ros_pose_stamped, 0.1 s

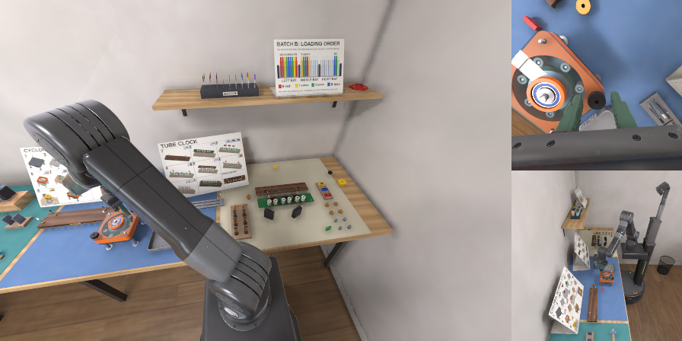R 432 448 113, 1 0 -100, 80 -59 1, 39. Base. Head -9 41. Camera -86 -10 723, 74 -11 -66, -15 -99 0
pose: {position: {x: 0.4325, y: 0.4480, z: 0.1127}, orientation: {x: 0.893, y: 0.450, z: 0.005, w: 0.001}}
gripper: {position: 0.0391}
base: {forward: 0.0000, left: 0.0000, turn_left: 0.000}
head: {pan: -0.149, tilt: 0.722}

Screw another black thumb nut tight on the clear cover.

pose: {position: {x: 0.4320, y: 0.4476, z: 0.1121}, orientation: {x: 0.827, y: 0.563, z: 0.005, w: 0.000}}
base: {forward: 0.0000, left: -0.0002, turn_left: 0.000}
